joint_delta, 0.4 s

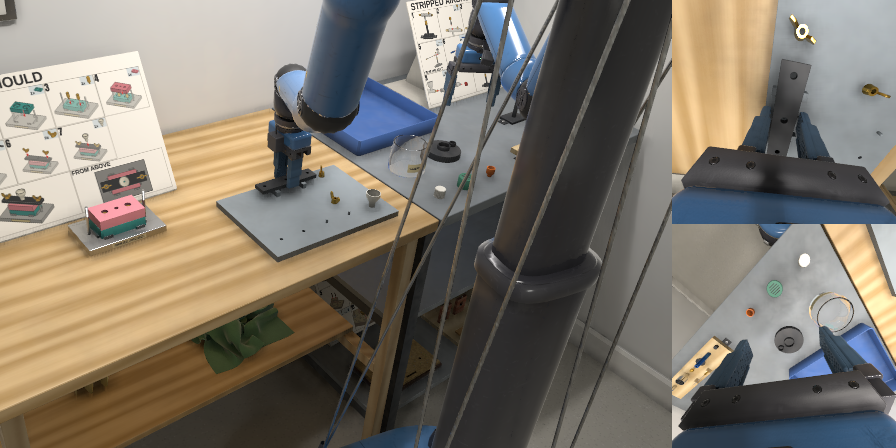R joints 15 12 99 0 -111 2, 486 -325 198, 0 0 -100, 30 96 0, 94. L joints -14 20 59 0 -79 116, 532 100 41, 0 0 -100, -98 -20 0, 38. Torso joints 845. Base. Camera -693 681 844, 71 -42 -56, -45 -89 10

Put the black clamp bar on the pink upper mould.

L500499507500494500462 B500500500
